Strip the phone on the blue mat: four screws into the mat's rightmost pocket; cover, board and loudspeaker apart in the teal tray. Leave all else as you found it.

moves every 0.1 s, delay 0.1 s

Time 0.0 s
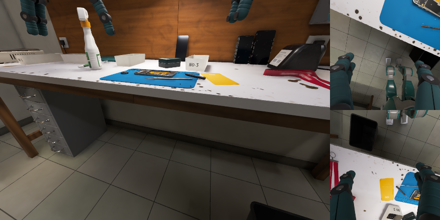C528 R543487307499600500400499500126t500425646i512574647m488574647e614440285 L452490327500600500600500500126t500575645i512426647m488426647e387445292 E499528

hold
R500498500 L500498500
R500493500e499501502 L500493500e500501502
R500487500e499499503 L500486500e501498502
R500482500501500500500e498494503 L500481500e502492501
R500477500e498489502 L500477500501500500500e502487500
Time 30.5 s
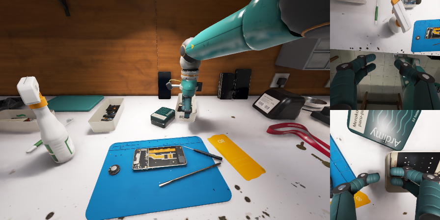C528 R519562359501600500514500599018t500482629i512517631m488517631e539486290 L410496294500600500600500501039t500529645i512472647m488472647e364446236 E499529

Rt500503500i500495500m500495500
Rt500504500i500495500m500495500
Rt500504500i500495500m500495500
Rt500504500i500495500m500495500
Rt500504500i500495500m500495500
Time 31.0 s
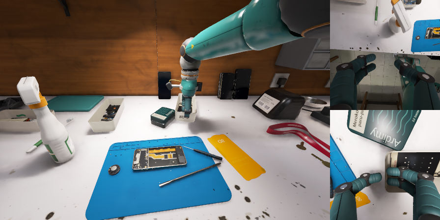C528 R519562359501600500514500599007t500486630i512510631m488510631e539486290 L410496294500600500600500501039t500529645i512472647m488472647e364446236 E499529

Rt500504500i500495500m500495500
Rt500504500i500496500
Rt500500499i500499500m500499500
Rt500501498i500498498m500499498
Rt500503497i500497497m500497498
Rt500504497m500497498
Rt500504498
Rt500504498i500497499
hold
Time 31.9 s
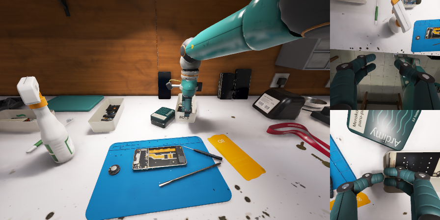C528 R519562359501600500514500599000t500490629i512506630m488505630e539486290 L410496294500600500600500501039t500529645i512472647m488472647e364446236 E499529

hold
R503500498500499500500i500496498m500497499
R507500492500497500500
R511501487500496501500
R510500487500497501500e539500501
R509500488500497501500e527498500
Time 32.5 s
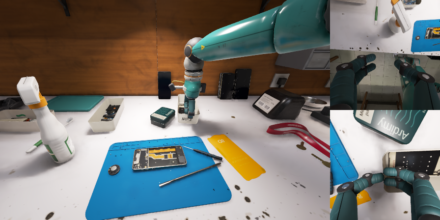C528 R523562356500600501510499600000t500490629i512505630m488505630e555487291 L411496294500600500600500501039t500529645i512472647m488472647e364446235 E499529

R508500489499496501500e524499499
R509501489499496500500e522501498
R509500489500496500500
R510500490500497500500
R509501490499497501500
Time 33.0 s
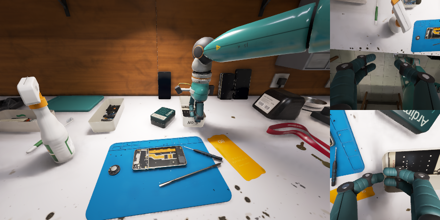C528 R527562350500600501503499600000t500490629i512505630m488505630e569487290 L410497294500600500600500501039t500529645i512472647m488472647e364446235 E499529

R505500494
R502500498500499500500
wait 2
Rt500503499i500498499
Rt500501500i500499500m500499500
Rt500499500i500501500m500501500
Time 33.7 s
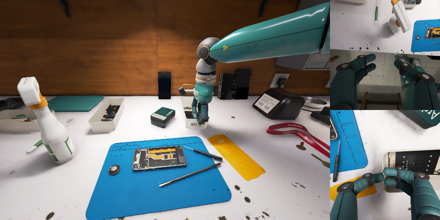C528 R529562348500600501500499600000t500489629i512505631m488505631e574487290 L410497294500600500600500501039t500529645i512472647m488472647e364446235 E499529

Rt500498500i500502500m500502500
Rt500497500i500504500m500504500
Rt500495500i500505500m500505500
Rt500488500i500513500m500514500
Rt500492500i500512500
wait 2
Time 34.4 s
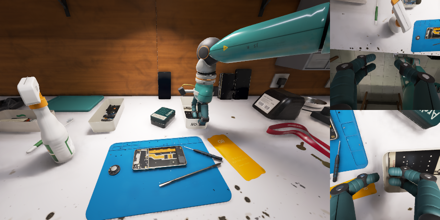C528 R529563348500600501500499600020t500479629i512516630m488516631e574487290 L410497294500600500600500501039t500529645i512472647m488472647e364446235 E499529

hold
hold
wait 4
R500498500
R500491500
R500484500
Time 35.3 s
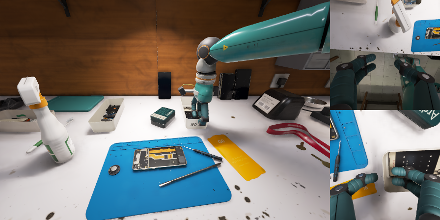C528 R529562348500600501500499600025t500478629i512520631m488521631e574487290 L410497294500600500600500501039t500529645i512472647m488472647e364446235 E499529

R500480500
R499481498500501500500
R498489487499505500500
R498498475499509500500
R498502469499511500500
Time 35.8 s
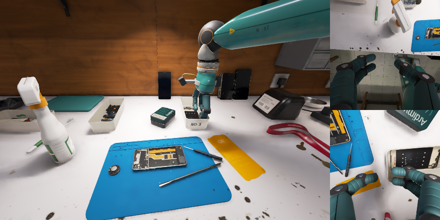C528 R529554344500600500505500600025t500478629i512520631m488521631e578482290 L410497294500600500600500501039t500529645i512472647m488472647e364446235 E499529

R497502468499512500500
R497503465499515500500
R498506462499517500500
R498506461499518500500
R497505463500518500500
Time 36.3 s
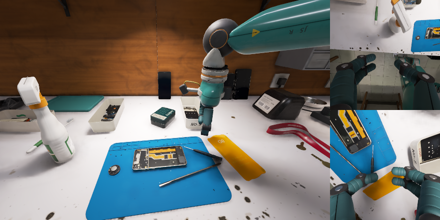C528 R527556325500600500532500595025t500478629i512520631m488521631e589484286 L410497294500600500600500501039t500529645i512472647m488472647e364446235 E499529

R498503477500511500500
hold
R500500500
hold
R500502500t500501500m500499500
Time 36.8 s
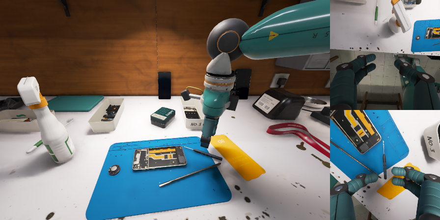C528 R527557317500600500544500590025t500478629i512520631m488521631e593486283 L410497294500600500600500501039t500529645i512472647m488472647e364446235 E499529

R499512500500501500500
R499522499
R499526499501500500500
R499525500502500500500
R500516500
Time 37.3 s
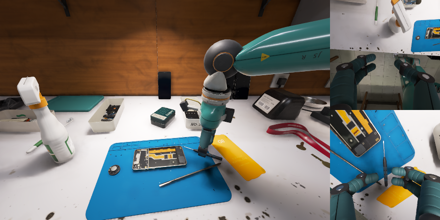C528 R526566317500600501545499589024t500479629i512520631m488520631e591490283 L410497294500600500600500501039t500529645i512472647m488472647e364447235 E499529

hold
hold
hold
R500501500
R500503500
R500505500
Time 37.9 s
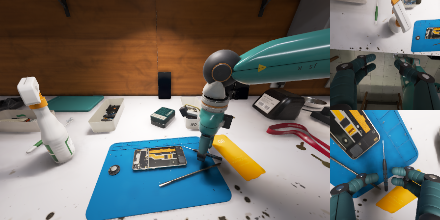C528 R526569317500600502545498589024t500479629i512520631m488520631e591492282 L410497294500600500600500501039t500529645i512472647m488472647e364446235 E499529

R500505500
R500505500
R500505500
R500505500
R500505500
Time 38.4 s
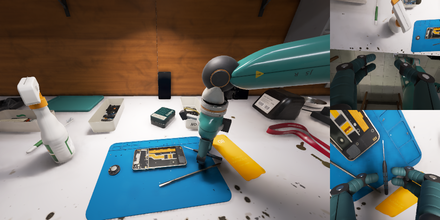C528 R526572317500600502545498589024t500479629i512520631m488520631e590493282 L410497294500600500600500501039t500529645i512472647m488472647e364446235 E499529

R500505500
R500505500
R500500500
hold
Rt500499501
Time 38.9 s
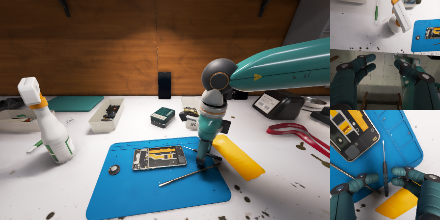C528 R526573317500600502545499589023t500479629i512520630m488519630e590494282 L410497294500600500600500501039t500529645i512472647m488472647e364447236 E499529

Rt500499501
hold
Rt500499501
hold
Rt500504500i500495500m500495500
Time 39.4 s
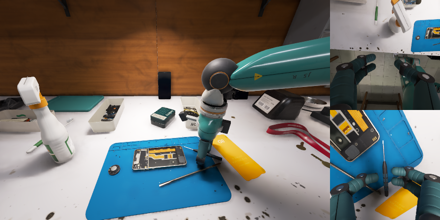C528 R526572317500600502545498589024t500479629i512520630m488520631e590494282 L410497294500600500600500501039t500529645i512472647m488472647e364446236 E499529

hold
Rt500504500i500495500m500495500
Rt500503500i500495500m500495500
Rt500503500i500495500m500495500
Ri500495500m500495500
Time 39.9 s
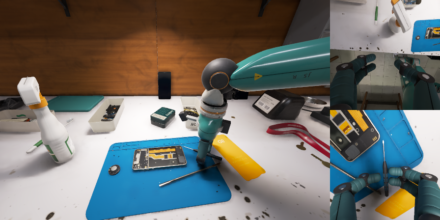C528 R526572317500600502545498589013t500484629i512514631m488513631e590494282 L410497294500600500600500501039t500529645i512472647m488472647e364446235 E499529

R500501500t500503500i500495500m500495500
Rt500504500i500495500m500495500
Ri500495500m500495500
Rt500499500i500499500m500499500
Rt500501498i500499498m500498498
